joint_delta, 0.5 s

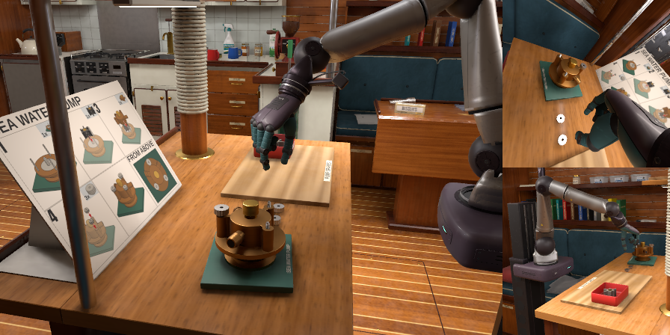R joints 36 21 54 99 13 42 -54, 516 154 130, 0 1 -100, 54 84 1, 22, tips 15 21 124, 15 73 126, 6 43 74, -10 40 66, -22 40 59. Torso joints 580. Base. Camera 342 964 432, 25 -90 -36, -96 -27 1

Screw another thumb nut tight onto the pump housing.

R519579487572485402413501t500500500i500501500m500500500r500500499l500500500 B500500500
